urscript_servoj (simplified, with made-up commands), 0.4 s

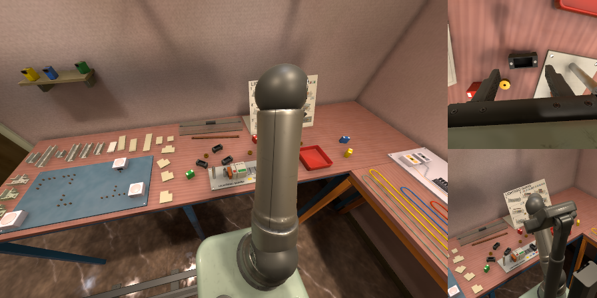R joints 2 31 -36 102 22 54 -153, 483 -252 80, 0 0 -100, -96 -28 0, 70. Torso joints 472. Base. Head -12 49. Camera 9 134 631, 65 -13 -75, -20 -98 0
servoj([0.0399, 0.5376, -0.6289, 1.7759, 0.3797, 0.9496, -2.6763])
rq_move(92)
set_torso([0.472])
set_base([0.000, 0.000, 0.0000])
set_head([-0.2014, 0.8499])

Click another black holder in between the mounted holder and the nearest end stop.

servoj([0.0758, 0.5936, -0.5815, 1.8123, 0.4191, 0.8586, -2.7071])
set_base([0.000, 0.000, -0.0001])
set_head([-0.2003, 0.8500])
